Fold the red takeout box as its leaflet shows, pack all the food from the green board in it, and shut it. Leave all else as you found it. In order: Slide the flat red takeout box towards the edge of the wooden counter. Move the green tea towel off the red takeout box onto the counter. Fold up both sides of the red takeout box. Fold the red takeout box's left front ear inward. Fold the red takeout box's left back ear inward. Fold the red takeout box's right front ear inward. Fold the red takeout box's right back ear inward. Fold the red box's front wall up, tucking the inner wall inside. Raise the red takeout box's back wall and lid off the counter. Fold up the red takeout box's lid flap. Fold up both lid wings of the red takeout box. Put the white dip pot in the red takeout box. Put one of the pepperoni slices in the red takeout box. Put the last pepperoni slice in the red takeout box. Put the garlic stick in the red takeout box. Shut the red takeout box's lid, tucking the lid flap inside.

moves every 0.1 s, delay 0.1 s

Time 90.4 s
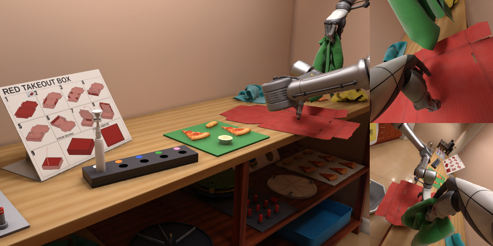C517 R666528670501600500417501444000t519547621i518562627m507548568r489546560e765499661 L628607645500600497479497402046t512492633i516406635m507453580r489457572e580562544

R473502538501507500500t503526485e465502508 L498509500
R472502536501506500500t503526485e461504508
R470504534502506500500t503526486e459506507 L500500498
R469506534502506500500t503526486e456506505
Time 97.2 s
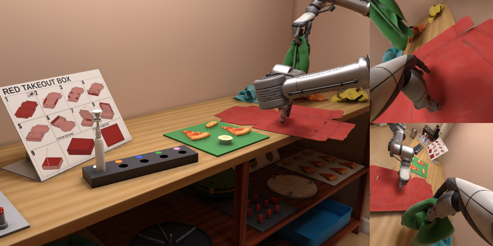C517 R643533700501600500409501459000t519547621i518562627m507548568r489546560e733501664 L614603635499600498459498409060t511498634i517391634m507453580r489457572e570554532

Rt503526486 L543483490495497502500t499510499i500498500
Rt503526486 L550491490495497502500t499509499i500497500
Rt503526486 L552494490495497502500t499505499
Rt503526486 L552496489495497501500
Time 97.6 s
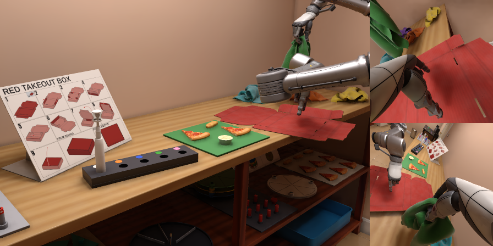C517 R643532700501600501409501459000t519547621i518562627m507548568r489546560e733501664 L634598631496600491463490408073t509510633i517388634m507453580r489457572e575553541

Rt503526486 L552495489495497501500
Rt503526486 L552494489495497502500
Rt503526486 L553494489496497502500
Rt503526486 L553495489496497501500e527495532
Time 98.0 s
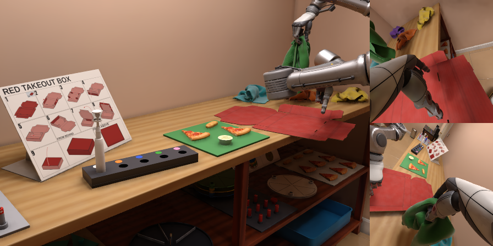C517 R643532700501600501409501459000t519547621i518562627m507548568r489546560e733501664 L657596627494599484468483407073t509510633i517388634m507453580r489457572e585553554

Rt503526486 L551497489495497501500e529496531
Rt503526486 L547501489496497501500
Rt503526486 L540508490497498501500
Rt503526486 L529521490498499501500
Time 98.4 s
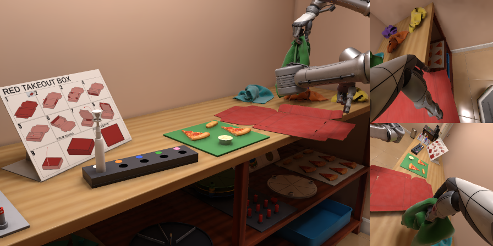C517 R643532700501600501409501459000t519547621i518562627m507548568r489546560e733501664 L678598623493597477473476407073t509510633i517388634m507453580r489457572e597554566

Rt503526486 L518531491
Rt503526486 L507533493
Rt503526486 L501526496
Rt503526486 L499514497
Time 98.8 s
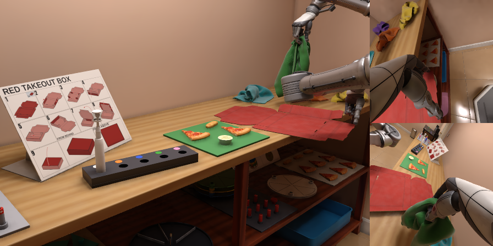C517 R643532700501600501409501459000t519547621i518562627m507548568r489546560e733501664 L682610620493597477473475407073t509510633i517388634m507453580r489457572e601562565

Rt503526486 L500504498
Rt503526486
Rt503526486
Rt503526486
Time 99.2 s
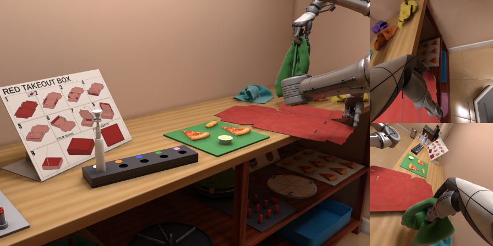C517 R643532700501600501409501459000t519547621i518562627m507548568r489546560e733501664 L682612620493597477473476407073t509510633i516387634m507453580r489457572e601563565

Rt503526486
Rt503526486 Li500501500
Rt503526486 L500498498
Rt503526486
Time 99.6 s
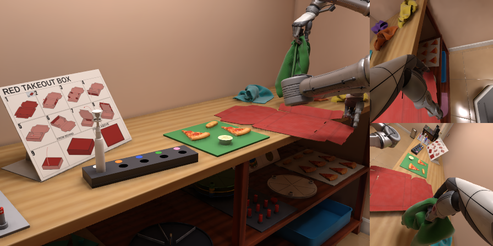C517 R643532700501600501409501459000t519547621i518562627m507548568r489546560e733501664 L682611620493597477473476407073t509510633i516388634m507453580r489457572e601563565

Rt503526486
Rt503526486
Rt503526486
Rt503526486
Rt503526486
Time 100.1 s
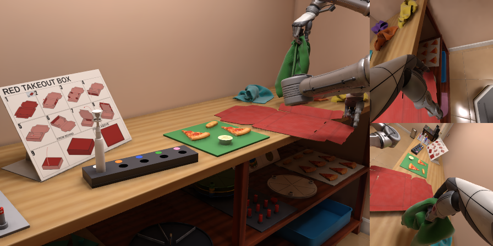C517 R643532700501600501409501459000t519547621i518562627m507548568r489546560e733501664 L682611620493597477473476407073t509510633i516388634m507453580r489457572e601563565

Rt503526486
Rt503526486 Li500502500
Rt503526486 Li500504501
Rt503526486 Li500505501
Rt503526486 Li500505501
Rt503526486 Li500505501
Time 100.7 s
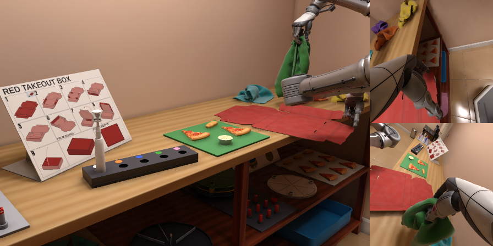C517 R643532700501600501409501459000t519547621i518562627m507548568r489546560e733501664 L682611620493597477473476407071t509510633i517392635m507453580r489457572e601563565

Rt503526486 Li500505501
Rt503526486 Li500505502
Rt503526486 Li500505501
Rt503526486 Li500505501
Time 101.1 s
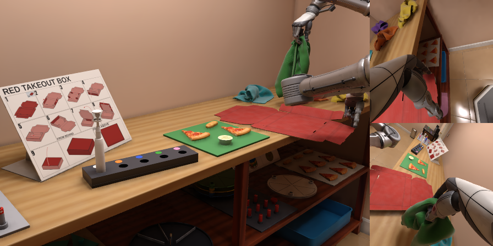C517 R643532700501600501409501459000t519547621i518562627m507548568r489546560e733501664 L682611620493597477473476407068t509510633i517398636m507453580r489457572e601563565

Rt503526486
Rt503526486
Rt503526486
Rt503526486 L501494500i500500501
Rt503526486 L501486503
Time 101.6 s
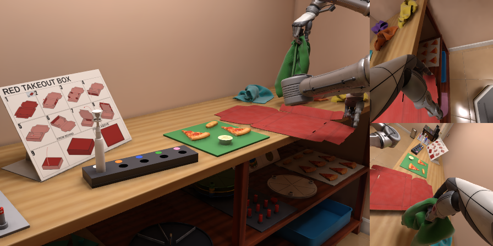C517 R643532700501600501409501459000t519547621i518562627m507548568r489546560e733501664 L682611620493597477473476407067t509510633i517400637m507453580r489457572e601562565

Rt503526486 L503484509i500495499
Rt503526486 L505489515500501500500i500490497
Rt503526486 L504494513i500489497
Rt503526486 L502497505
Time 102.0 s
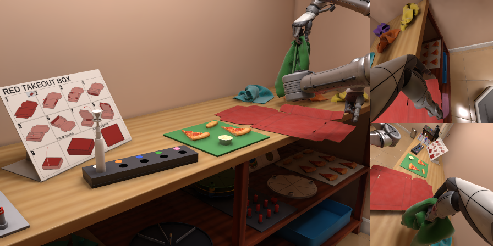C517 R643532700501600501409501459000t519547621i518562627m507548568r489546560e733501664 L684606625493597476472475407069t509510633i517396637m507453580r489457572e604558569

Rt503526486
Rt503526486 Li500497499
Rt503526486
Rt503526486
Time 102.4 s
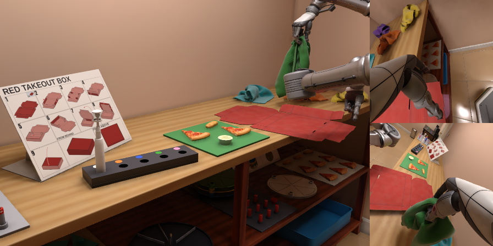C517 R643532699501600501409501459000t519547621i518562627m507548568r489546560e733501664 L684606626493597477472476407072t509510633i516389635m507453580r489457572e604558569

Rt503526486
Rt503526486 L500495500
Rt503526486 L498480503
Rt503526486 L494469510502500499500
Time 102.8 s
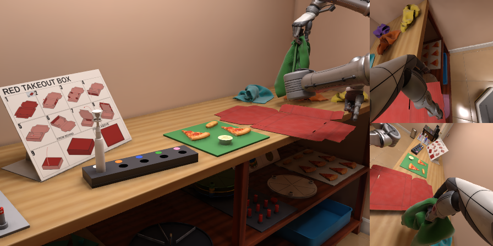C517 R643532700501600501409501459000t519547621i518562627m507548568r489546560e733501664 L684604626493597477472476407072t509510633i516389635m507453580r489457572e604556570

Rt503526486 L487474524503499499500
Rt503526486 L480487535504498499500
Rt503526486 L477497536504499499500e497494500
Rt503526486 L476504530504499499500e496497498
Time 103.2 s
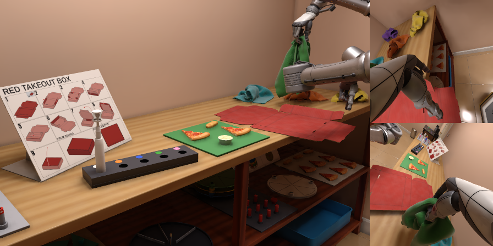C517 R643532700501600501409501459000t519547621i518562627m507548568r489546560e733501664 L678595638494598481473480406072t509510633i516389635m507453580r489457572e603551571

Rt503526486 L476510522
Rt503526486 L477514514
Rt503526486 L482514502
Rt503526486 L487511492
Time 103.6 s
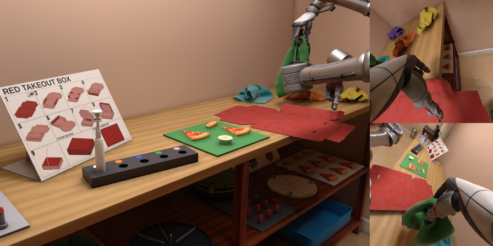C517 R643532700501600501409501459000t519547621i518562627m507548568r489546560e734501664 L668600647495598483474482405072t509510633i516389635m507453580r489457572e600553568

Rt503526486 L490506486501501500500
Rt503526486 L492502482500503500500
Rt503526486 L493500481500504500500
Rt503526486 L492499481500504500500
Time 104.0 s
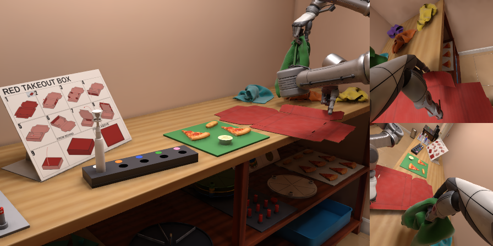C517 R643532700501600501409501459000t519547621i518562627m507548568r489546560e734501664 L664603642495599484471483406073t509510633i517389635m507453580r489457572e594555563

Rt503526486 L492499481499503500500
Rt503526486 L492500482499503500500i500498499
Rt503526486 L491500482500504500500
Rt503526486 L491499482500504500500
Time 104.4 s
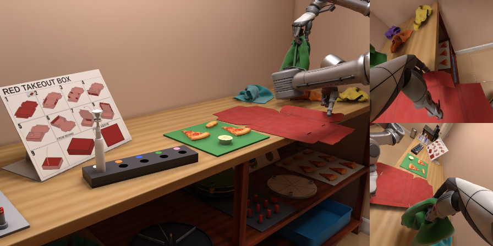C517 R643532700501600501409501459000t519547621i518562627m507548568r489546560e733501664 L660603634494599484466483407072t509510633i517389635m507453580r489457572e589556557

Rt503526486 L491499482499504500500
Rt503526486 L491499483499504500500i499496499
Rt503526486 L495499490i499495498
Rt503526486
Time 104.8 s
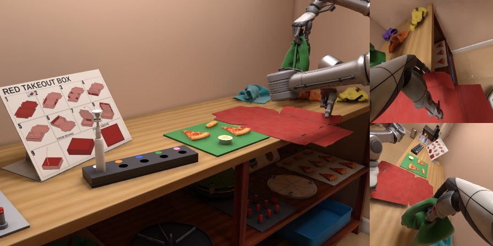C517 R643532700501600501409501459000t519547621i518562627m507548568r489546560e734501664 L656603628493599484461483410073t509510633i516388634m507453580r489457572e584556553

Rt503526486 Li501500500
Rt503526486 Li501502501
Rt503526486 L500499498i500502501
Rt503526486
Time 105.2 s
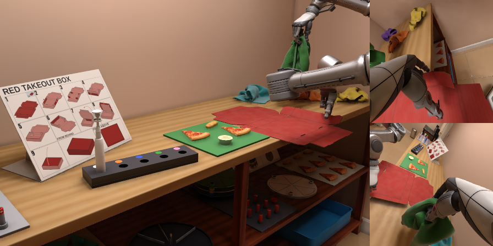C517 R643532700501600501409501459000t519547621i518562627m507548568r489546560e734501664 L656603628493598484461482410073t509510633i517387634m507453580r489457572e584555553

Rt503526486
Rt503526486
Rt503526486
Rt503526486
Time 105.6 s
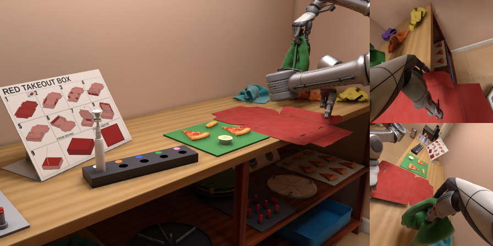C517 R643532700501600501409501459000t519547621i518562627m507548568r489546560e734501664 L656603627493598484461482410073t509510633i516388634m507453580r489457572e584555553

Rt503526486
Rt503526486
Rt503526486
Rt503526486
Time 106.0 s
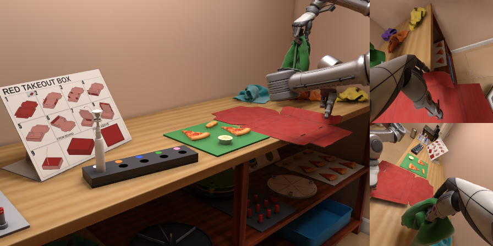C517 R643532700501600501409501459000t519547621i518562627m507548568r489546560e734501664 L656603627493598484461482410073t509510633i516388634m507453580r489457572e584555553

Rt503526486
Rt503526486
Rt503526486
Rt503526486
R501500496t503526486 L500497499
R506508488t503526486 L502484500
R513518478t503526486 L502469501t501496501i500501501
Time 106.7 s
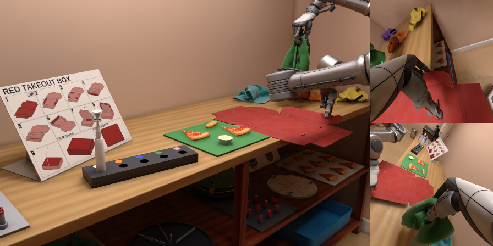C517 R643533699501600501409501459000t519547621i518562627m507548568r489546560e736502665 L656602628493598484461482410073t509510633i516388634m507453580r489457572e584554554

R518523472500499500500t503526486 L494468494502500499500t501492501i500504501
R518525472t503526486 L482475484504500498500t502490501i500507501
R514528475t503526486 L467487474507499497500t502490500i500509501
R510531480499499500500t503526486 L458498468508499497500t502490499i500510500
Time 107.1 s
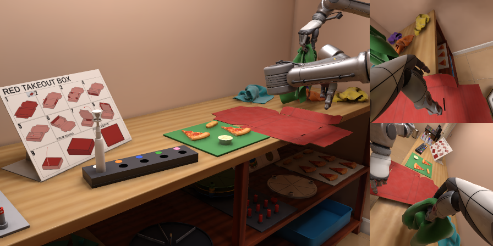C517 R650544688501600501409502458000t519547621i518562627m507548568r489546560e751506665 L652590624495599488461487409060t510500634i516394636m507453580r489457572e576550545

R508534486499498500500t503526486e513512501 L456504466508499496500t502490496i500510499e469510438
R509537490t503526486e509511501 L457505467508500496500t502490492i500510495
R510537490500499500500t503526486 L457505467509500496500t503490490i500510492
R511536488500498500500t503526486 L458505466509499496500t501496495i500509490
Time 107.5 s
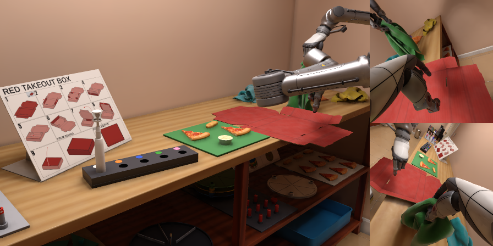C517 R654560683502600500410502457000t519547621i518562627m507548568r489546560e757511665 L633591611501600502461502408038t513486628i516409632m507453580r489457572e565554515

R511535487t503526486 L457504466508499497500t501497496i500504495
R512535486500498500500t503526486 L457505466508499497500i500503496
R512536486500498500500t503526486 L458506465509500496500t500499499i500501500
R512535486500498500500t503526486 L460506464511500495500t500496503i501507499m500500499r500500499
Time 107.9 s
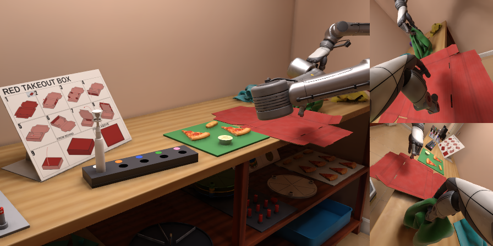C517 R659576678502600501411502454000t519547621i518562627m507548568r489546560e763518665 L614594597506599515463516409030t514482622i516417624m507453580r489457572e562552483

R513535487500498500500t503526486e508512499 L460506463511500495500t500502502i500501499m501500500r501500500
R513535486500498501500t503526486e507510499 L462506464510500496500t500500499i500499500m500500501
R512533487500498501500t503526486 L476504477507500497500i499497500m500500501
R511532488500498500500t503526486 L492501491
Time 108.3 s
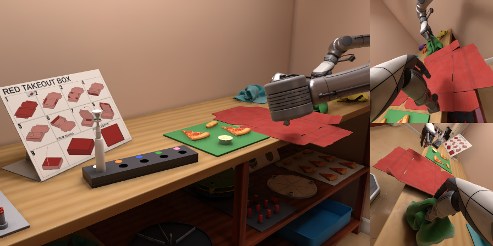C517 R664592672501600501413501451000t519547621i518562627m507548568r489546560e767522664 L598596582512594531464533413030t514482623i517418624m507453581r490457571e565542459

R510529491t503526486 Lr499500500
R508524493t503526486
R505513496t503526486
R501503497t503526486
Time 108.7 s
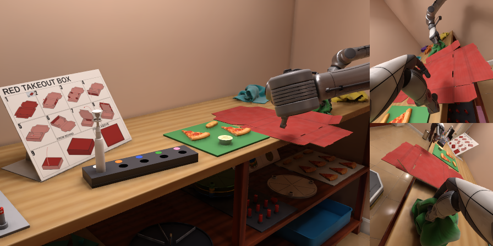C517 R668603669501600500413501450000t519547621i518562627m507548568r489546560e769526664 L597596582513594532464534413029t514481622i516418624m507453581r489457571e565541459

Rt503526486
Rt503526486
Rt503526486
Rt503526486
R502499500t503526486
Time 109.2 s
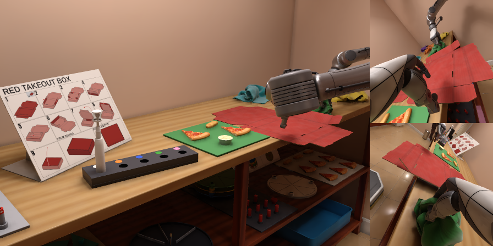C517 R668604668501600501413501450000t519547621i518562627m507548568r489546560e769527664 L597596581513594532464534413029t514481622i516418624m507453581r489457571e565541459

R503498500t503526486 L502499500
Rt503526486
R501499500t503526486
Rt503526486
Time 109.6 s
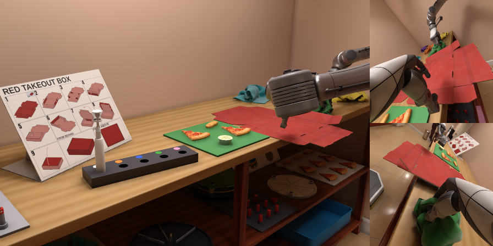C517 R668603669501600501413501450000t519547621i518562627m507548568r489546560e769526664 L598596582513594532464534413029t514481622i516418624m507453581r489457571e565542459

Rt503526486
Rt503526485i507469478
Rt502519490i506473482m500500502r500500502
Rt499501497i502491491m500500504r500499506
Rt497485501i499507496m500499510r500498509
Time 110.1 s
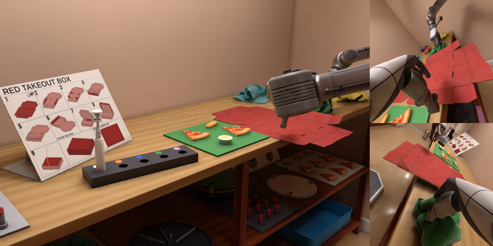C517 R668603669501600501413501450000t519546621i519562626m507548570r489546563e769526664 L598596582513594532464534413029t514481622i516418624m507453581r489457571e565542459

Rt497482501i499512497m500499506r500499506
Rt497482502i498514500m500500504r500499505
Rt499493501i499506501m500500503
Rt500499500m500500504
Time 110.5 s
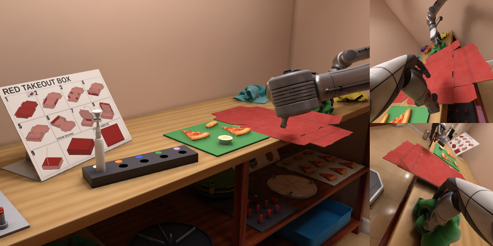C517 R668603669501600501413501450018t516527622i517574623m507547577r489544571e769526664 L598596582513594532464534413029t514481622i516418624m507453581r489457571e565542459

Rt500503500i500498500
Rt501508498i501494498m500500499r500500498
Rt501509498i502491497r500500497
R501488499t500504499i501496498m500500498
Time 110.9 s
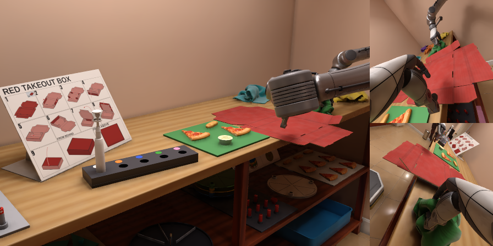C517 R668603669501600501413501450007t517534621i518568622m507547578r489544569e769526664 L598596582513594532464534413029t514481622i516418624m507453581r489457571e565542459

R500475499t498493501i499507501m500500501r500500501
R500468499t497485501i497514502m500500502r500500503
R500468498t498486501i498513502m500500502e500485499 L501500499
R498474489499502502500e503486498
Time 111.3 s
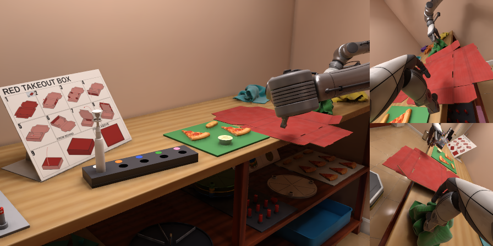C517 R668592669501600501413501450025t515522622i517580623m507547580r489544571e771521663 L598596582513594532464534413029t514481622i516418624m507453581r489457571e565542459

R496482478497504506500
R494492466496507509500
R492499456495510512500
R491503452494510513500
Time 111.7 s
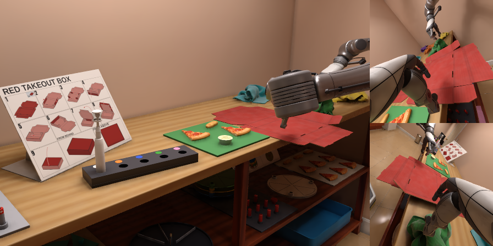C517 R665587655489599496409488460029t515519622i517582624m507547580r489544571e777518661 L598596582513594532464534413029t514481622i516418624m507453581r489457571e565542459

R491504451494510513500
R494502465495507510500
R498500484
hold
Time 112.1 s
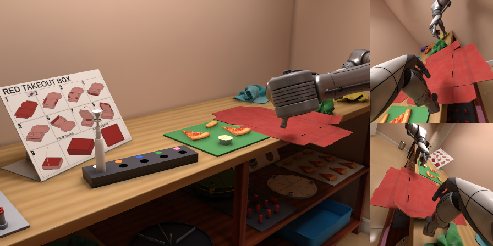C517 R662588641476597492408474470029t515519622i517582624m507547580r489544571e781522659 L598596582513594532464534413029t514481622i516418624m507453581r489457571e565542459

hold
hold
hold
R498518496501500498500 L500512498503500499500
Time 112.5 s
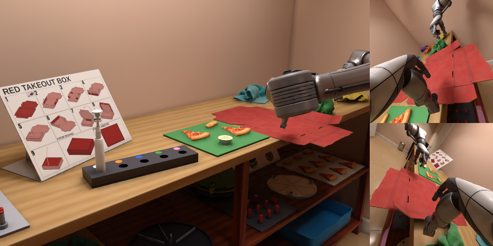C517 R661588641475597492408474470029t515519622i517582624m507547580r489544571e781522659 L598596582513594532464534413029t514481622i516418624m507453581r489457571e565542459

R495536493502500496500 L498525497505500498500
R495537494502500496500 L498531498
R497528496501500496500 L500530499
R499523497501501496500 L502529499501500500500
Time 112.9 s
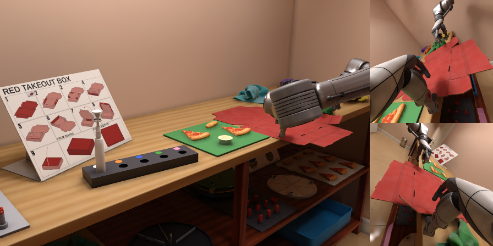C517 R660603639482598493407480469029t515519622i517582624m507547580r489544571e776533661 L597608581515592536465539415029t514481622i516417624m507453581r489457571e567550458

R499521496502501496500 L503527501
R495516494504500491500 L507516505
R492511492505500486500 L511505509
R490508491505500484500 L513500510
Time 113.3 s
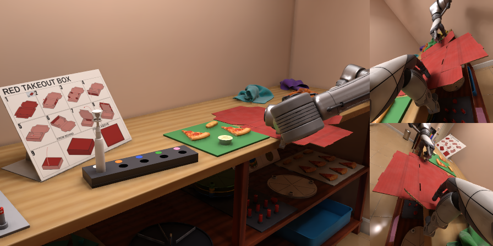C517 R658610637495600498405494469029t515519622i517582624m507547580r489544571e768539663 L600616584515592536465539415029t514481622i516417624m507453581r489457571e569559460

R491507491506500484500 L513499510499500501500
R493502493506500485500 L509497507493500503500
R496497496504500487500 L504495504487500505500
R498496497503500492500 L503494502485500506500
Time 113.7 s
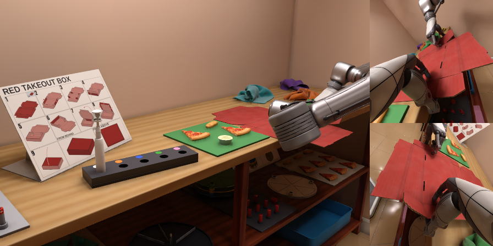C517 R656612635517598505406518470029t515519622i517582623m507547580r489544571e752539666 L603616587511596527464529412030t514481623i516418623m507453581r489457571e568562467

R499495497502499496500 L502493502484500507500
R499495497 L503493502483500507500t500499499
R498494497 L503494503483500507500
R497495497 L503494504483500507500t500498499i500500501
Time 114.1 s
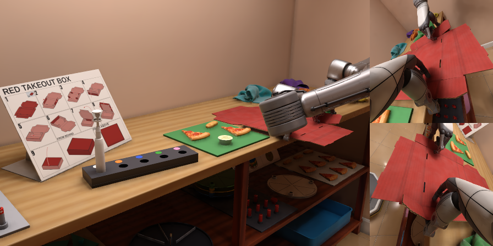C517 R655610634521598507407522469030t514518622i517582624m507547580r489544571e749537667 L603613587502600504462504407030t514482622i516418623m507453581r489457571e564557479

R496495498 L503494505483501507500i500500501
R493494500 L502493508485501507500
R490494502t501502500 L500491511488501505500
R486494504499500501500t501504500 L499490515493500503500
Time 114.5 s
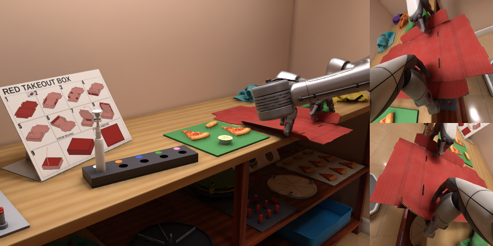C517 R652608634521598507407522469032t514516622i517582624m507547580r489544571e746536667 L603610589493598483463482409029t514482622i517420623m507453581r489457571e561552494

R483494506499500503500 L499489519498500501500t500497499i499497502
R483495506499500504500t501506499 L499490521502501499500
R482495506499501505500 L499491521505501498500
R481496504498500506500t501508499 L500493522507500497500i500497501
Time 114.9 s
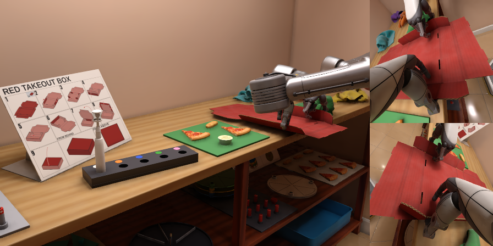C517 R644607637516599505406517469034t514515623i517582624m507547580r489544571e743537667 L601607598494599485462484409032t514484622i516418624m507453581r489457571e561551501

R481498502498500508500t501505500i500498500 L501496522509500497500t501496500i500499500
R483501496497500511500i500499499 L506500518512500496500t501495500i501504499
R487504490496500514500t501512499i501493498m500500499r500500498 L511503513513500495500t501495500
R491511488497500511500t502513499i501496499m500500498 L514509509510500496500t501494500
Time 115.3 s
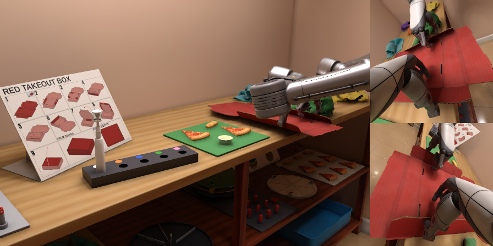C517 R637607637501600501405501469040t512507623i517579623m507547580r489544571e744542667 L603607606500600500462500408037t513490623i517420624m507453581r489457571e563557500

R493518488t502517500m500500497r500500498 L513514508505500498500t501492501m500500499
R495518492498501502500t502515500r500500498 L508511506t502485499i501507498m500500498r500500499
Rt502517501 L503506503501499499500t502475497i502516494m500500496r500500497
Rt502517502 Lt503465493i504523490
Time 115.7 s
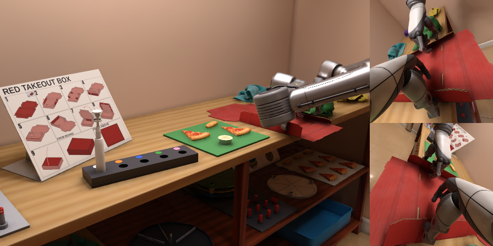C517 R635608635499600501405500468040t513506620i518577622m507547577r489544568e743544666 L606610608501600504462504408030t513487623i518429621m507453578r489457570e564561501

Rt502517502 Lt503464492i503518492m500500497r500500497
R498514494t502518502 Lt503469493i501506498m500500497r500500497
Rt502518502 Lt502491499i497481508m500500503r500500503
Rt502519502 Lt502490499i496480509
